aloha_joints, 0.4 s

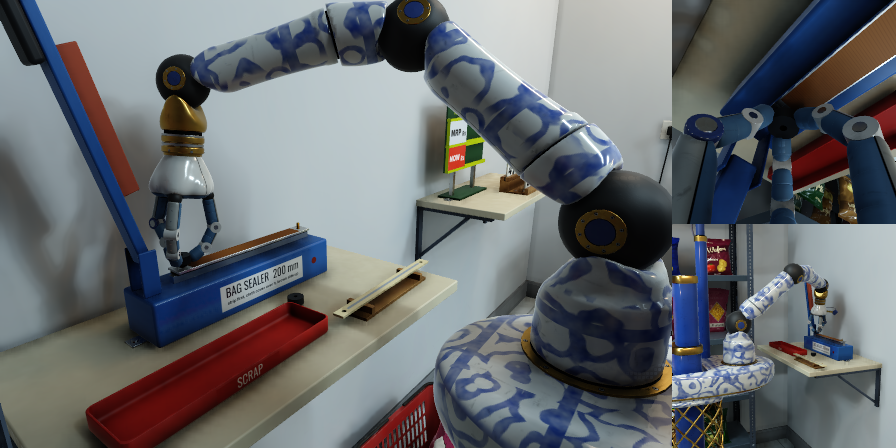R joints 6 46 45 72 -25 70 -157, 583 222 961, 0 15 -99, -97 -23 -3, 21, tips 0 -18 146, 14 10 144, -18 8 147. Torso joints 491. Base. Camera -2 558 1194, 61 -74 -29, -77 -64 -1
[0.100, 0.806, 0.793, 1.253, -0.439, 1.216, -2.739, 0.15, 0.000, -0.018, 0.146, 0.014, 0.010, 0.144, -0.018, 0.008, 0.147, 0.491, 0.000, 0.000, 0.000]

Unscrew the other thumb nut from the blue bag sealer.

[0.112, 0.808, 0.804, 1.256, -0.440, 1.211, -2.777, 0.04, 0.000, -0.010, 0.143, 0.006, 0.003, 0.141, -0.006, 0.004, 0.141, 0.491, 0.000, 0.000, 0.000]
